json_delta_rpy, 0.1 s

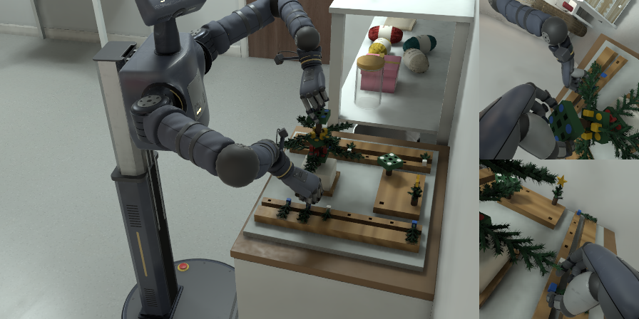R 457 -107 77, 4 27 -96, 99 -16 0, 16, tips 15 25 124, 15 69 126, 6 43 74, -10 40 66, -21 39 59. L 469 48 269, 40 -7 -91, 17 99 0, 34, tips 15 -13 124, 15 -80 126, 7 -45 63, -10 -42 56, -22 -41 51. Base. Camera 559 -1404 1100, -19 81 -56, 98 19 -5

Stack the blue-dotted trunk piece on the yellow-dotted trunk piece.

{"right": {"grip": 0.16}, "left": {"position": {"x": 0.6, "y": 0.5, "z": -0.8}, "rotation": {"roll": 0.1, "pitch": 0.5, "yaw": 0.2}, "grip": 0.19}}
